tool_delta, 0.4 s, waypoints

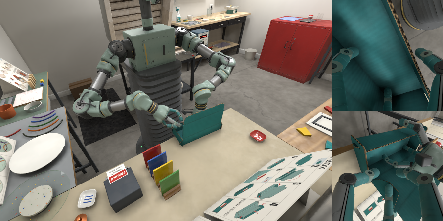R 25 584 608, 76 64 -8, 64 -77 -7, 37, tips 0 -28 146, 24 14 147, -20 15 146. L 151 674 662, 2 100 -4, -45 5 89, 123, tips 0 68 146, 62 -34 146, -60 -35 146. Base. Camera 1549, -4 63 78, 100 7 0

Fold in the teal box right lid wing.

R519472445500500500502t500501500i500500500m496500501 L500507514495500500485t500500500i492504502m514510502 B500500500
